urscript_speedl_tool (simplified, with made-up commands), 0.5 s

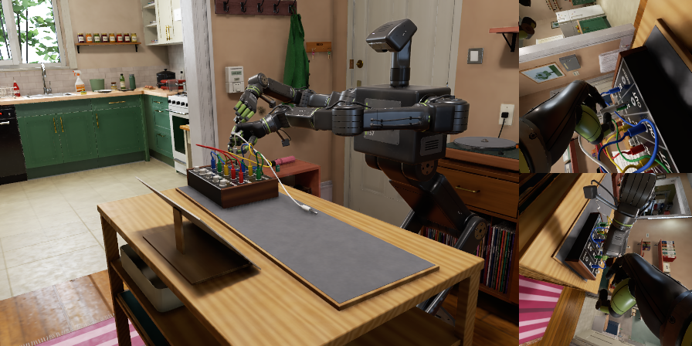R -97 254 1608, -67 70 -24, 31 -3 -95, 13, tips 17 27 106, 17 67 108, 6 44 74, -10 40 66, -21 39 59. L -101 318 1412, -55 49 -68, 78 0 -63, 3, tips 20 -34 106, 18 -57 108, 6 -45 63, -10 -42 56, -22 -42 51. Base. Camera 450, -1 27 96, 100 3 0

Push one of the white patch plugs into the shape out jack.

right: speedl(in_tool([0.000, 0.000, 0.000, 0.00, 0.00, 0.00]), a=5)
right: rq_move(220)
right: set_thumb([0.000, 0.000, 0.000])
right: set_index([0.000, 0.000, 0.000])
right: set_middle([0.000, 0.000, 0.000])
right: set_ring([0.000, 0.000, 0.000])
right: set_little([0.000, 0.000, 0.000])
left: speedl(in_tool([0.019, -0.002, 0.012, 0.01, -0.14, -0.01]), a=5)
left: rq_move(255)
left: set_thumb([0.000, 0.000, 0.000])
left: set_index([0.000, 0.000, 0.000])
left: set_middle([0.000, 0.000, 0.000])
left: set_ring([0.000, 0.000, 0.000])
left: set_little([0.000, 0.000, 0.000])
set_base([0.000, 0.000, 0.000])
